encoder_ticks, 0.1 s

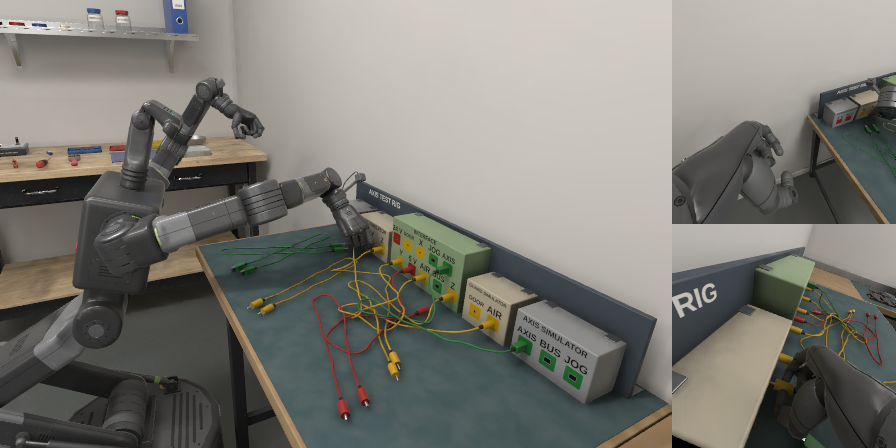R joints 124 10 -110 63 73 -96 137, 711 -141 26, 35 5 -93, 14 -99 0, 2, tips 18 34 106, 19 58 108, 6 45 63, -10 43 56, -22 42 51. L joints 147 73 -76 103 106 -94 58, 441 312 271, 8 -47 -88, -99 -17 0, 13, tips 17 -27 106, 17 -67 108, 6 -44 74, -10 -40 66, -21 -39 59. Torso joints 120. Base. Camera 270 -1213 531, 29 89 -35, 95 -30 2
3461,2165,798,2765,2884,958,3611,2,18,34,106,19,58,108,6,45,63,-10,43,56,-22,42,51,3719,2878,1188,3222,3254,980,2712,13,17,-27,106,17,-67,108,6,-44,74,-10,-40,66,-21,-39,59,120,0,0,2048

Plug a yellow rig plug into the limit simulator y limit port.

3460,2164,798,2762,2884,959,3609,0,21,47,100,21,43,99,6,45,62,-10,44,55,-21,41,52,3719,2878,1188,3222,3254,980,2712,13,17,-26,106,17,-67,108,6,-44,74,-10,-40,66,-22,-39,59,120,0,0,2048
